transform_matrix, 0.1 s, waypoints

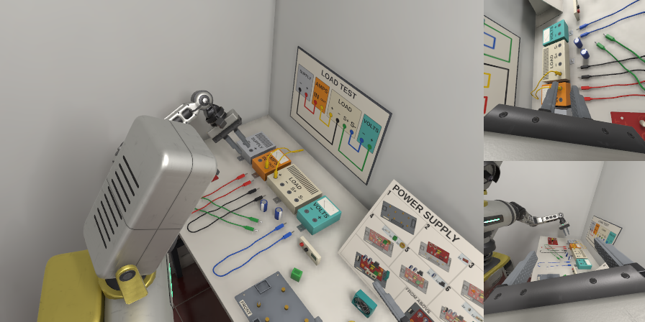R 424 -140 1271, -17 98 -7, 90 18 40, 110. L 372 541 1031, 56 -39 -73, -81 -7 -58, 24. Base. Camera 173 -401 1961, 14 68 -72, 98 -20 0
right matrix: -0.403 0.899 -0.169 0.424 -0.005 0.183 0.983 -0.140 0.915 0.397 -0.069 1.271; gripper: 0.110
left matrix: -0.173 -0.811 0.560 0.372 -0.919 -0.072 -0.388 0.541 0.354 -0.581 -0.733 1.031; gripper: 0.024
base: 0.000 0.000 0.000

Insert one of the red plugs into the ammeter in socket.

right matrix: -0.403 0.899 -0.169 0.423 -0.005 0.183 0.983 -0.141 0.915 0.397 -0.069 1.271
left matrix: -0.545 -0.741 0.393 0.359 -0.838 0.496 -0.229 0.524 -0.025 -0.454 -0.891 0.991
